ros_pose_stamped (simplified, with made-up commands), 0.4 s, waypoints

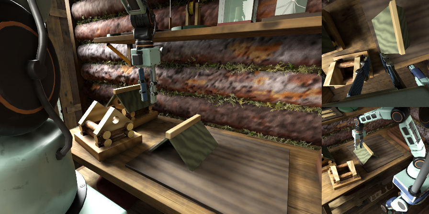R 526 208 230, 7 0 -100, -11 -99 -1, 38. Base. Camera 3 -214 391, 78 55 -29, 57 -82 -1
pose: {position: {x: 0.5265, y: 0.2082, z: 0.2298}, orientation: {x: -0.998, y: 0.054, z: -0.037, w: 0.003}}
gripper: {position: 0.0378}
base: {forward: 0.0000, left: 0.0000, turn_left: 0.000}

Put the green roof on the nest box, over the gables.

pose: {position: {x: 0.5805, y: 0.0767, z: 0.1630}, orientation: {x: -0.997, y: 0.033, z: -0.064, w: -0.003}}
base: {forward: -0.0002, left: -0.0002, turn_left: 0.000}
